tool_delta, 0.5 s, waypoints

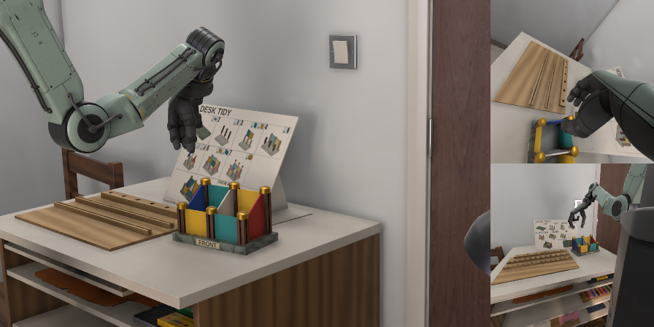R -154 349 1860, 2 100 -2, -40 3 92, 45, tips 20 24 149, 31 87 150, 9 88 150, -13 49 79. Base. Camera 581, -1 21 98, 100 4 0

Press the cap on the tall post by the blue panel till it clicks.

R505497493500501500515t500493500i500508500m500508500r500500500 B500500500
